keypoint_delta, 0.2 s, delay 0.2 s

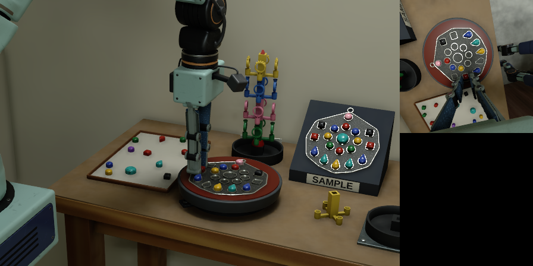R 4 510 1112, -1 100 0, -38 0 -92, 19. Base. Camera 575, 1 38 93, 100 -2 0

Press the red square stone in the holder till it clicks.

R503490499492500482507500517 B500500500
